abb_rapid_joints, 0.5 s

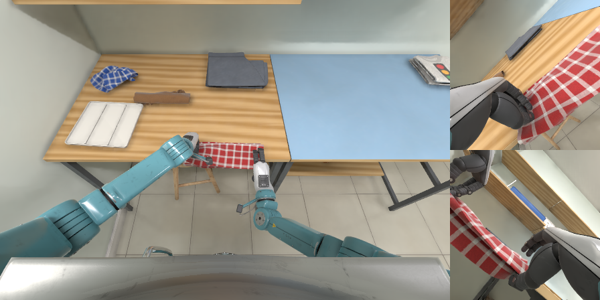R joints 17 8 -60 47 -106 -61 144, 486 -116 784, 84 1 -54, 54 0 84, 54, tips 15 11 125, 21 80 125, 4 80 125. L joints 29 16 -51 78 -1 -57 52, 511 112 796, 4 0 -100, -100 2 -4, 4, tips 15 -37 124, 21 -56 125, 4 -57 125. Torso joints 399. Base. Head 0 57. Camera 109 0 1442, 54 0 -84, 0 -100 0
T_ROB_R: MoveAbsJ [16.7,8.2,-60.1,46.7,-106.2,-61.3,143.5], vmax, fine, tool0;
T_ROB_R: g_MoveTo 53.8;
T_ROB_R: Set_thumb [15.1,10.8,124.5];
T_ROB_R: Set_index [21.0,79.6,125.3];
T_ROB_R: Set_middle [4.0,79.6,125.4];
T_ROB_L: MoveAbsJ [29.1,16.2,-50.6,78.2,-0.7,-56.5,51.8], vmax, fine, tool0;
T_ROB_L: g_MoveTo 4.0;
T_ROB_L: Set_thumb [15.1,-37.4,123.6];
T_ROB_L: Set_index [21.0,-56.2,125.0];
T_ROB_L: Set_middle [4.1,-56.7,124.8];
Set_torso [399.3];
Set_base [0.0,0.0,0.0];
Set_head [0.0,57.3];

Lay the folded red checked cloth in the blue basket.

T_ROB_R: MoveAbsJ [15.9,8.8,-60.0,48.2,-106.1,-61.5,142.8], vmax, fine, tool0;
T_ROB_R: g_MoveTo 46.3;
T_ROB_R: Set_thumb [15.1,17.1,124.5];
T_ROB_R: Set_index [21.0,76.8,125.3];
T_ROB_R: Set_middle [4.0,77.9,125.4];
T_ROB_L: MoveAbsJ [29.1,16.1,-50.6,78.0,-0.7,-56.4,51.8], vmax, fine, tool0;
T_ROB_L: g_MoveTo 5.0;
T_ROB_L: Set_thumb [14.8,-36.4,123.9];
T_ROB_L: Set_index [21.1,-56.5,124.4];
T_ROB_L: Set_middle [4.1,-57.0,125.0];
